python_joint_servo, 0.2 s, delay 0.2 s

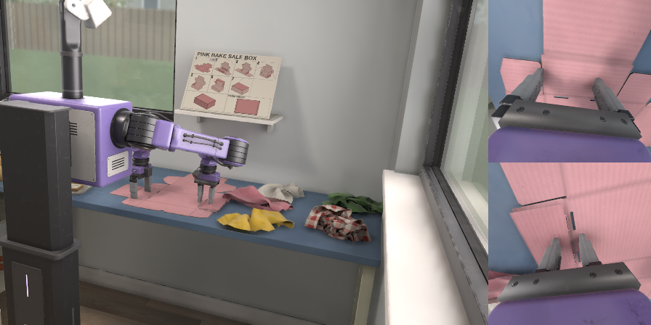R joints 69 57 93 98 -75 -90 65, 498 -270 21, 0 4 -100, -6 100 4, 36. L joints 79 20 78 92 -74 -88 10, 458 13 15, 0 -1 -100, 100 0 0, 94. Torso joints 758. Base. Camera -1036 -935 629, 92 30 -25, 33 -94 7
right.servo_j([1.203, 0.992, 1.624, 1.704, -1.310, -1.579, 1.129])
right.gripper.move(0.036)
left.servo_j([1.388, 0.348, 1.356, 1.598, -1.299, -1.537, 0.168])
left.gripper.move(0.094)
torso.move(0.758)
base.move(0.000, 0.000, 0.000)

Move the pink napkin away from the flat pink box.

right.servo_j([1.189, 0.924, 1.619, 1.727, -1.328, -1.582, 1.226])
left.servo_j([1.366, 0.475, 1.342, 1.685, -1.350, -1.507, 0.124])
torso.move(0.756)
